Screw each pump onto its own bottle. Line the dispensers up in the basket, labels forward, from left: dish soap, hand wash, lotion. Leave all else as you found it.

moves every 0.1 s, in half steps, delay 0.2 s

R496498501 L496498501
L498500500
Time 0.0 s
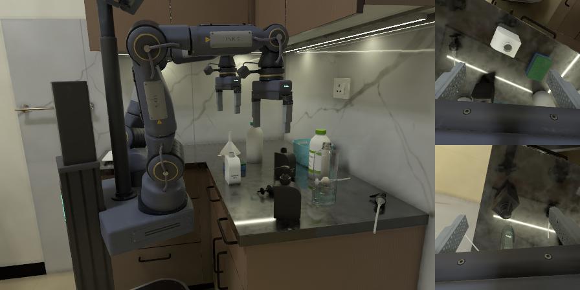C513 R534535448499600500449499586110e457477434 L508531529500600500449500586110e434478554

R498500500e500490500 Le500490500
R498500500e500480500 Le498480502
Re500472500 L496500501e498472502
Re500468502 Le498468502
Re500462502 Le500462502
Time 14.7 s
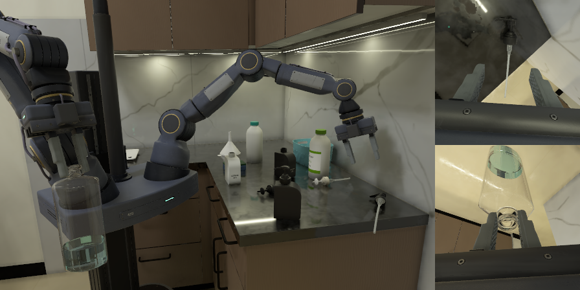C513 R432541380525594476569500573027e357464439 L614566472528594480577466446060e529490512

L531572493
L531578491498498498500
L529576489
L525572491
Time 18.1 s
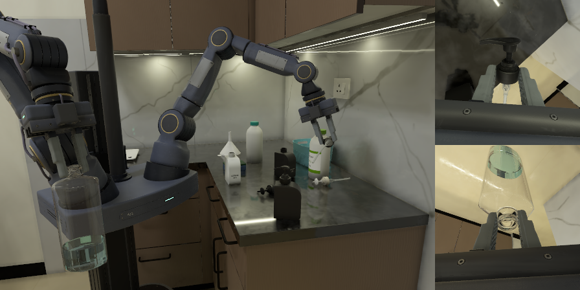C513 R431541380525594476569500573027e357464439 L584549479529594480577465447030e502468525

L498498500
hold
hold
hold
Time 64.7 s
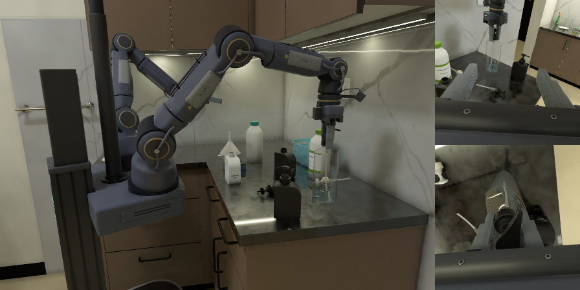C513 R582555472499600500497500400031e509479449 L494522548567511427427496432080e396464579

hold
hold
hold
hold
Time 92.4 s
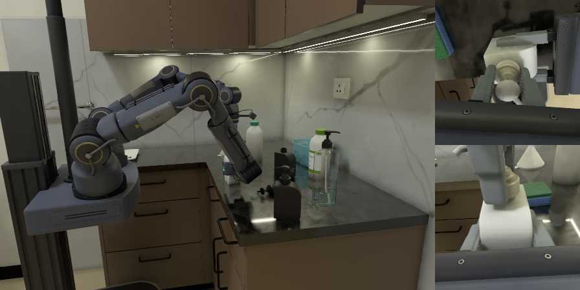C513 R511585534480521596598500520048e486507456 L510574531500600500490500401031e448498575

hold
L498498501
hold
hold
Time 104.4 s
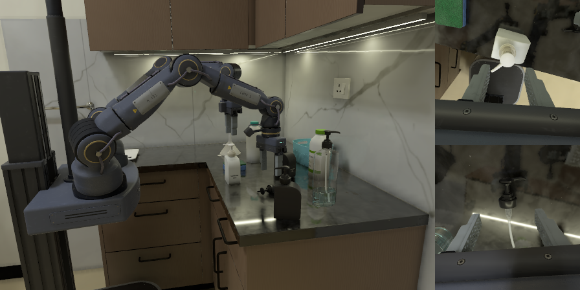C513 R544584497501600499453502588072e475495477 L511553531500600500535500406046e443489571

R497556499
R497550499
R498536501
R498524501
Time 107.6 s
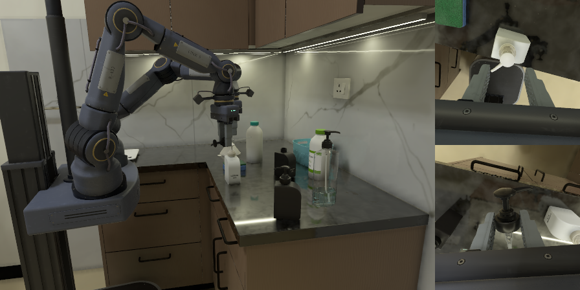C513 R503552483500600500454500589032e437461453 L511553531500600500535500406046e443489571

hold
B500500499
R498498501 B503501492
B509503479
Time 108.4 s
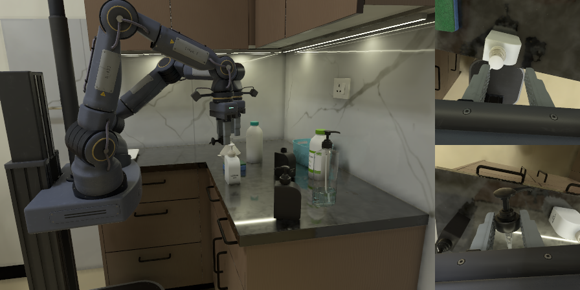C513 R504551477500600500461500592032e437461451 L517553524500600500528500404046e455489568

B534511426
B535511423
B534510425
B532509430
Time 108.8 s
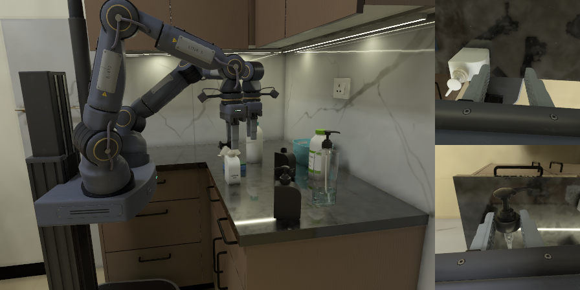C513 R510551460500600500480500598032e439461448 L532553504500600500509500400046e481489559

B528509438
B522507451
B516506463
B510503479
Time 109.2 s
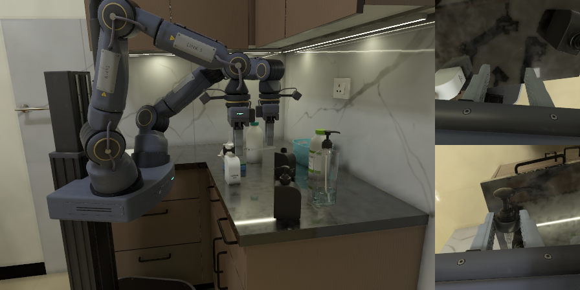C513 R512551442500600500499500600032e439461444 L542553481500600500490500401046e501489546

hold
hold
hold
hold
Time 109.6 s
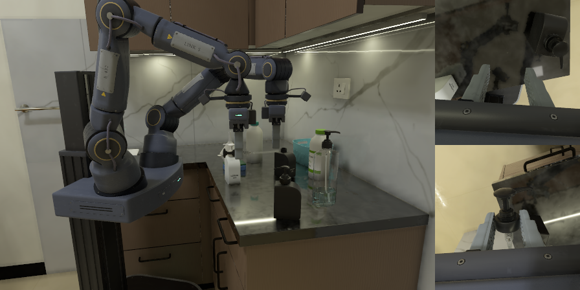C513 R512551438500600500505500600032e439461444 L544553475500600500484500401046e504489543

hold
L504500518500472500514
L510500537500442500500
L513502552500418500500
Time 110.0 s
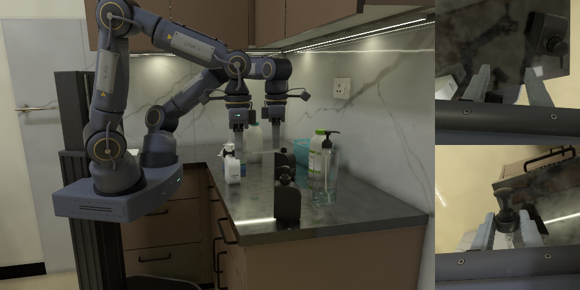C513 R512551438500600500505500600032e439461444 L544553475500600500486500401046e504489544

L516504559500406500500
L518504566500398500500
L518502566500398500500
L518502566500400500500
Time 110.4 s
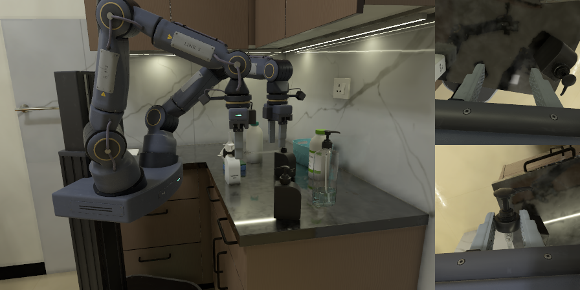C513 R512551438500600500505500600032e439461444 L547554486500600500545500411060e501484550

L518502566500398500500
L516504562500398500500
L516502559500400500500
L517502558500400500500
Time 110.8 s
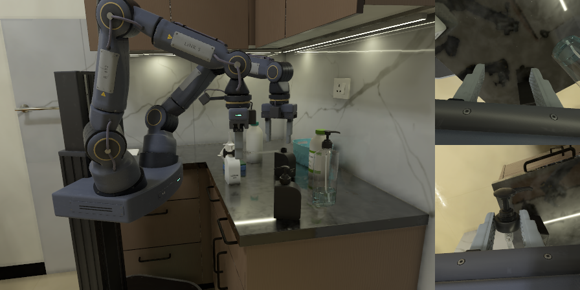C513 R512551438500600500505500600032e439461444 L551554499500600499593500463060e497480556

L518502560502398501500
L516504559502400501500
L516504559500398500500
L516502559500398500500
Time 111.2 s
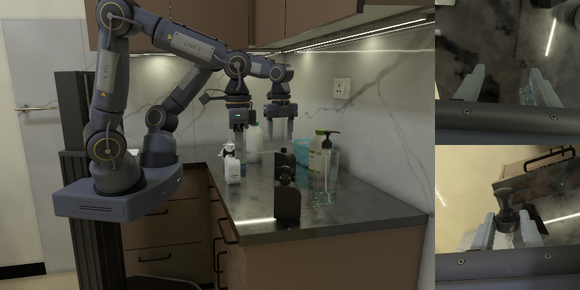C513 R512551438500600500505500600032e439461444 L555555511500600500594500533060e494477559

L517502558500400500500
L518502560500400500500e497498510
L518502566500398500500e498500513
L518504566500400500500
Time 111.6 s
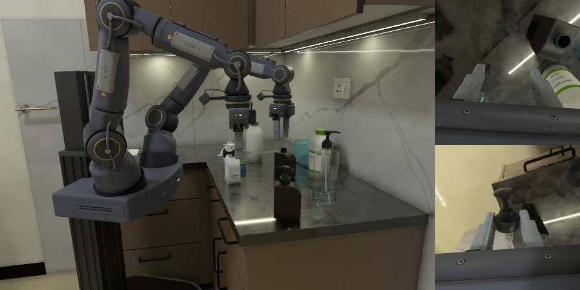C513 R512551438500600500505500600032e439461444 L559556524500600500548500588060e493476561

L518504563502402501500
L515504556502400501500
L515506551501404498500
L510516540501432498500
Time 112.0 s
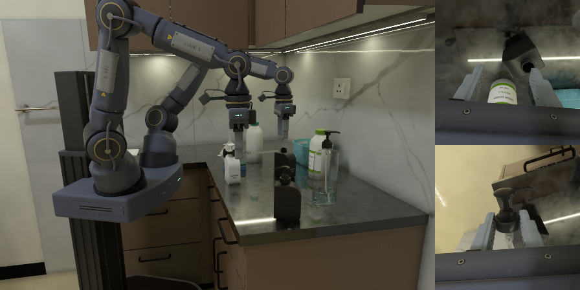C513 R512551438500600500505500600032e439461444 L562557535500600500487500599060e492476562

L505524526500462500500
L500520513500486500500
hold
L499498502
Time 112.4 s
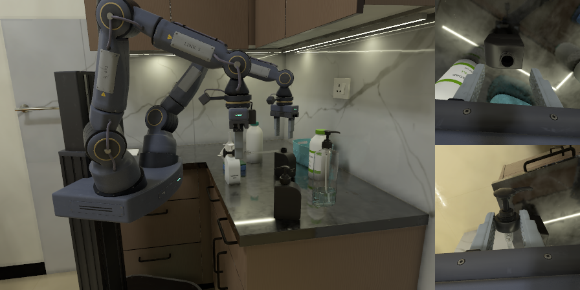C513 R512551438500600500505500600032e439461444 L565561544499600500439500579060e493477562

hold
L498504499500500500487
L500530497500496500500
L502558497500494500500
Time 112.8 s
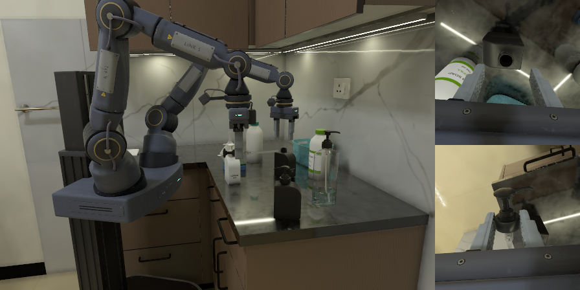C513 R512551438500600500505500600032e439461444 L565562545500600500439500579060e493477562

L503564500
L500554500
L497528500
L497508500
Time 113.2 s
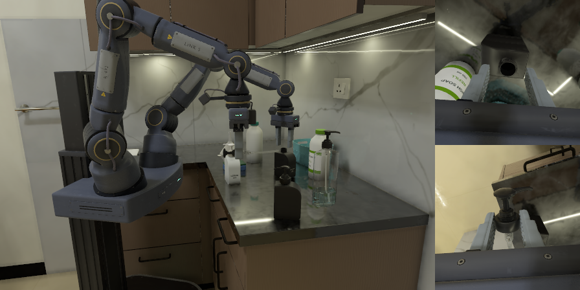C513 R512551438500600500505500600032e439461444 L566573544500600500437500577047e498480561

hold
hold
L498498499
hold
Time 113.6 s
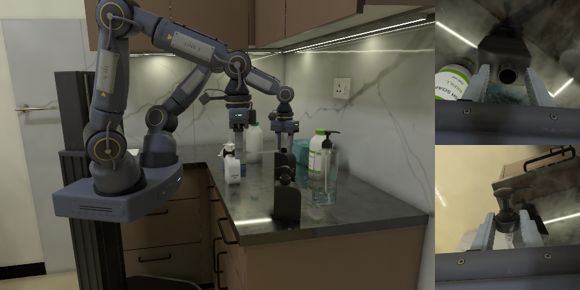C513 R512551438500600500505500600032e439461444 L566575544500600500437500577047e498481561

L497498498
L498498496
hold
hold
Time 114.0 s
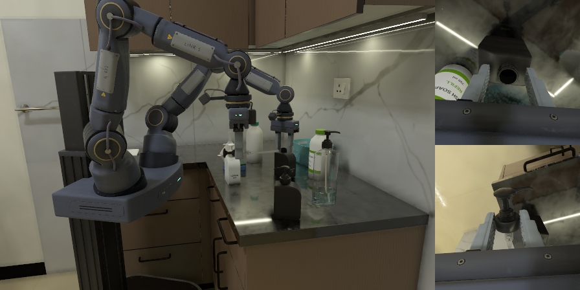C513 R512551438500600500505500600032e439461444 L566575544500600500437500577047e498481561

hold
L497498500500500500460
L497498500500500500460
L497498500500500500460
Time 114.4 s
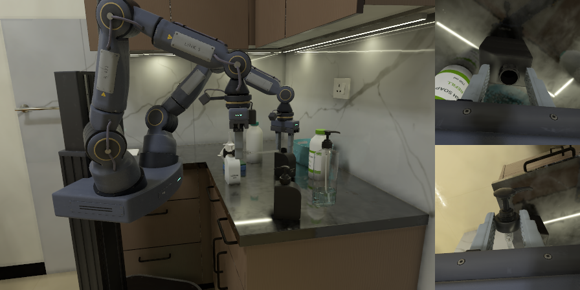C513 R512551438500600500505500600032e439461444 L566575544500600500437500577047e498481560

L497498500500500500461
hold
hold
R496498502501504498500 L498496499
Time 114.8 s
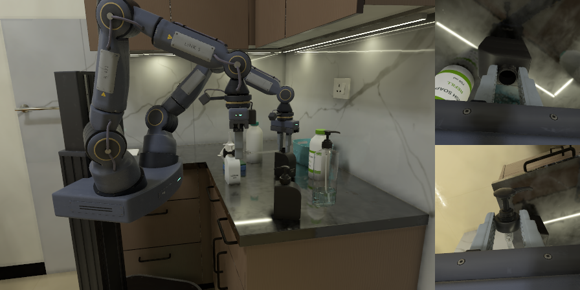C513 R512551438500600500505500600032e439461444 L566575544500600500437500577026e498481560

R496498509512520491500 L497476498
R497498518525540483500 L493456492501506498500
R495496524540558480500 L482456474501536498500
R495494526549568481500 L467474453500570500500
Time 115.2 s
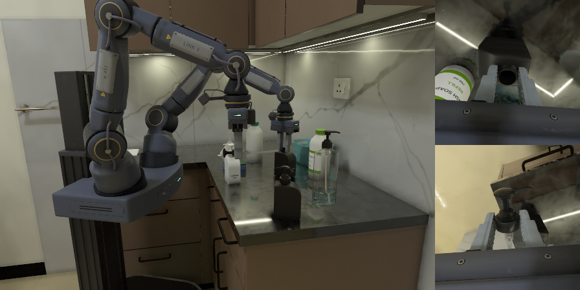C513 R511551439504600505514494599032e436460442 L566572543500600500437500578026e496479561

R496492529555572483500 L458490436500594500500
R496492532558570488500 L452496430500602500500
R495490531562566494500 L449498427500604500500
R494490528566560499500 L451498429499604502500
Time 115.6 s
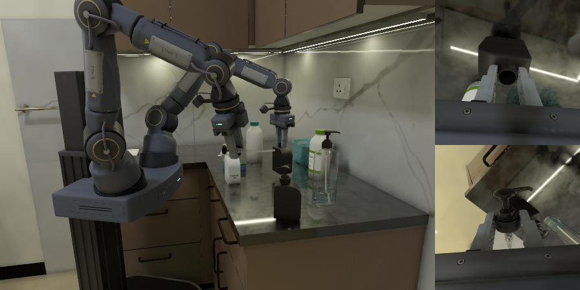C513 R511550444522593528549464579032e428460437 L560568535500600500474500596026e493477561

R494490528570558502500 L451500429499606502500
R494488528572552506500 L454500434500602500500
R494486528576548512500 L453500433500604500500
R493484527579542514500 L454500431499604502500
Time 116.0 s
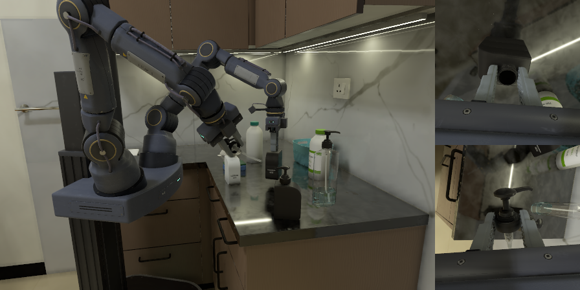C513 R510548451544570555575437519032e422460431 L549568519500600500554500584026e492475560

R493484527581538518500 L454500431499604502500e515512494
R493484527583532519500 L453500433498604499500
R491484528586524522500e574518490 L451500431498604499500
R491484523585518520500e585524486 L451500429500604500500
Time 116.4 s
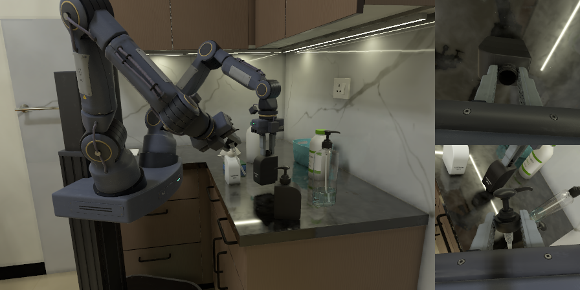C513 R509545456558539572579452463032e429462429 L540568504500600500597500525026e494477558

R491486518573510519500 L454504434500602500500
R492488514556504515500 L458508442500596500500
R496492509531502508500 L471516461499562502500
R496496505 L484522478499526502500
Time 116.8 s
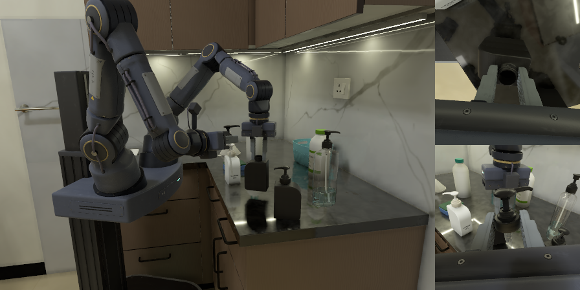C513 R508543459563509577578488438032e441466427 L532569491500600500592500460026e496479554

L493524492
L496520499
R499498502500500500500 L499512502
hold
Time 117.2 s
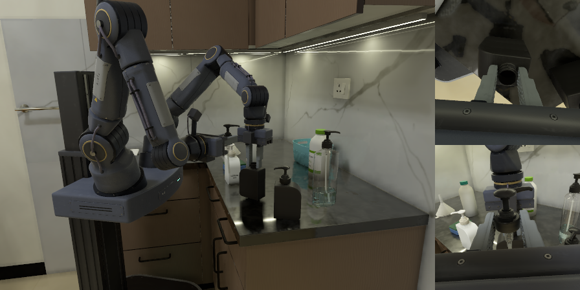C513 R507542460563500577577500437032e445468425 L528574486499600500577500436026e500482551

hold
hold
hold
hold
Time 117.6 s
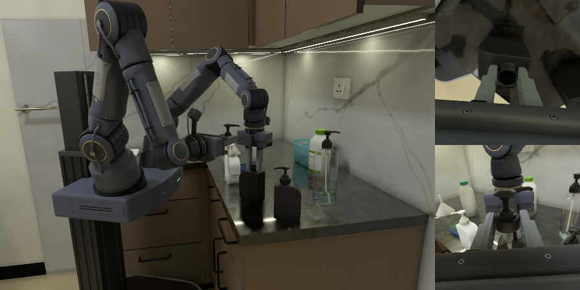C513 R507542460564500577577500436032e445468425 L528575486499600500577500436026e500483551

L498500503
hold
L499500504
hold
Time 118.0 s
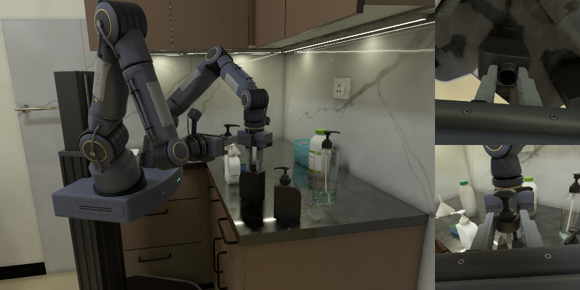C513 R507542460564500577577500436032e445468425 L528575486499600500577500436026e500482551

hold
L499500502501500498539
hold
hold
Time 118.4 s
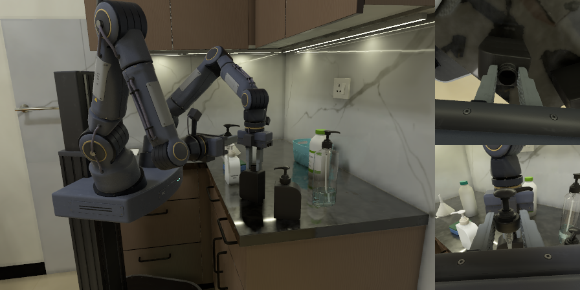C513 R507542460564500577577500436032e445468425 L528575486499600500577500436026e500482551

hold
hold
hold
hold
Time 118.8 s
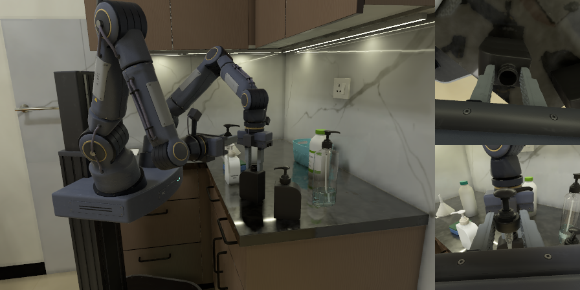C513 R507542460564500577577500436032e445468425 L528575486500600500577500436048e500482551

hold
L497494500
L497476500
L498454503498496499500
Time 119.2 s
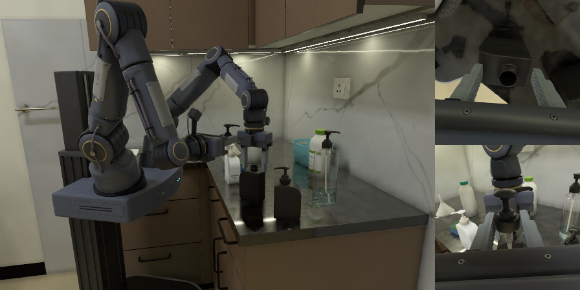C513 R507542460564500577577500436032e445468425 L528575486500600500577500436065e500482551

L490444513497476498500
R500498507 L481450523494450495500
R515498531 L471464533492424494500
R533496559 L466478539490406493500
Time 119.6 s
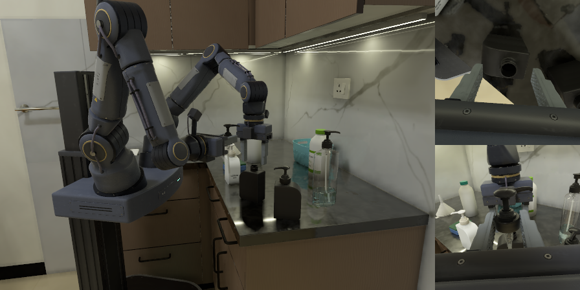C513 R507542460563500577577500437032e445468426 L527566487501600499584498445065e494476555

R548498583 L465486544486398495500
R554500595500500500500 L465488544484396495500
R557500595e547508545 L463488543480396497500
R558500586 L462486541478398499500
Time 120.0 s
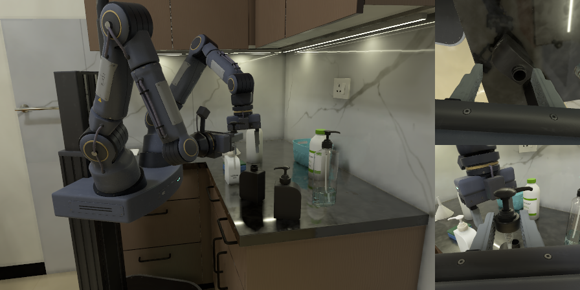C513 R515541473563500578578500437032e451469431 L520562495509599493599492510065e480467562

R554500555498500499500 L468488536480414500500
R545500526 L474490528484432501500
R526498505500500500500 L486496515492460501500
L494498505
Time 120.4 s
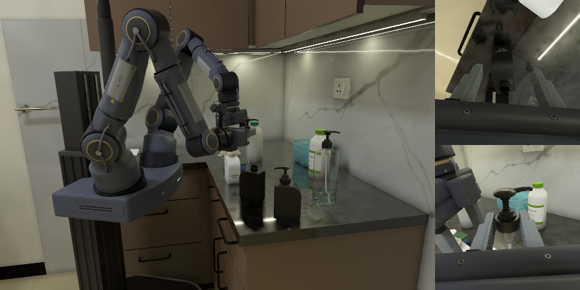C513 R527542488563500578578500437032e458471437 L514560503516598487572497570065e467462568

hold
hold
hold
hold
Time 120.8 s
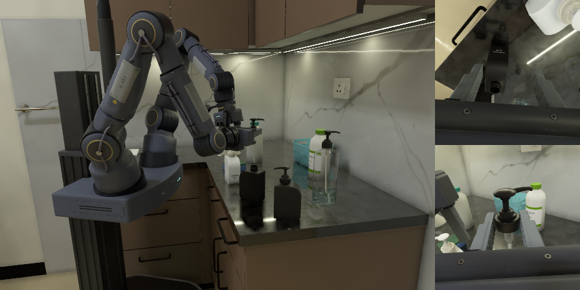C513 R529542488563500578578500437032e459471437 L512560504517598487563499578065e466462569

R497500500
hold
hold
hold
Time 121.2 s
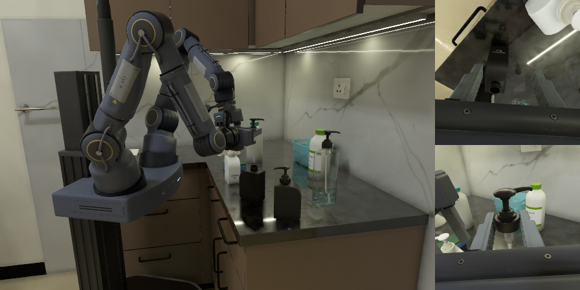C513 R529542488563500578578500437032e459471437 L512560504517598487563499577065e466462569

R498504503 L497498500500500500482
R497512508
R495522506
R499530502 L494494501
